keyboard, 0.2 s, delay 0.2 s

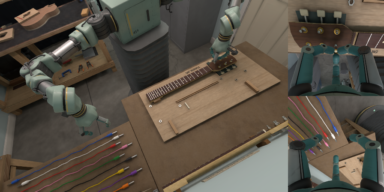R -315 575 221, 0 100 0, 58 0 82, 80, tips 0 -48 147, 42 24 147, -42 24 147. L 340 666 634, 0 100 0, -54 0 -84, 10, tips 0 13 132, 12 -6 132, -12 -6 132. Base. Camera 739, -14 84 52, 99 16 0

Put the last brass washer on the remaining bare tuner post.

R> x1 L> f5 w1 x10
